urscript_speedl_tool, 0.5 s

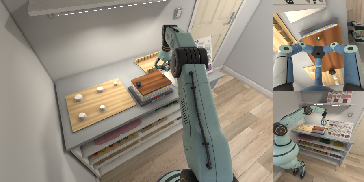R 182 533 724, 1 100 2, -36 2 -93, 26, tips 0 -22 131, 19 10 131, -17 9 131. Base. Head -27 46. Camera 1561, 0 72 69, 100 0 0

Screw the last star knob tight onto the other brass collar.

speedl(in_tool([0.023, -0.015, 0.020, -0.03, -0.02, -0.09]), a=5)
rq_move(235)
set_thumb([0.000, 0.000, 0.000])
set_index([0.000, 0.000, 0.000])
set_middle([0.000, 0.000, 0.000])
set_base([0.000, 0.000, 0.000])
set_head([0.00, 0.00])
